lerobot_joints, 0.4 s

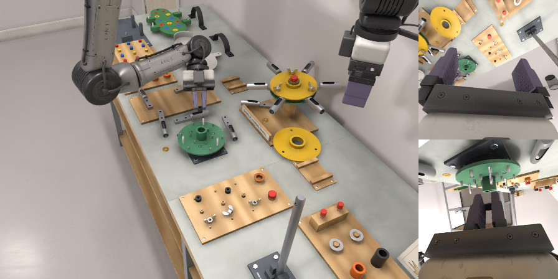R joints -8 21 -79 115 -48 -115 -70, 151 -109 95, 55 -51 -66, 68 74 -1, 14. L joints 73 -10 -65 57 60 -103 80, 579 -121 375, 0 0 -100, 36 -93 0, 94. Torso joints 505. Base. Camera 754 -727 756, -49 54 -68, 74 68 0
{"right_j1.pos": -7.7, "right_j2.pos": 21.1, "right_j3.pos": -78.8, "right_j4.pos": 114.7, "right_j5.pos": -48.3, "right_j6.pos": -115.5, "right_j7.pos": -69.7, "right_grip.pos": 15, "left_j1.pos": 73.3, "left_j2.pos": -9.7, "left_j3.pos": -65.0, "left_j4.pos": 56.8, "left_j5.pos": 60.4, "left_j6.pos": -102.6, "left_j7.pos": 80.3, "left_grip.pos": 100, "t1.pos": 505.2, "forward.pos": 0.0, "left.pos": 0.0, "turn_left.pos": 0.0}

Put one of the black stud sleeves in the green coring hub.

{"right_j1.pos": -14.0, "right_j2.pos": 16.5, "right_j3.pos": -71.9, "right_j4.pos": 105.6, "right_j5.pos": -59.5, "right_j6.pos": -108.2, "right_j7.pos": -71.1, "right_grip.pos": 0, "left_j1.pos": 73.1, "left_j2.pos": -9.5, "left_j3.pos": -65.0, "left_j4.pos": 57.3, "left_j5.pos": 60.4, "left_j6.pos": -102.7, "left_j7.pos": 80.5, "left_grip.pos": 100, "t1.pos": 505.3, "forward.pos": -0.1, "left.pos": 0.0, "turn_left.pos": 0.0}
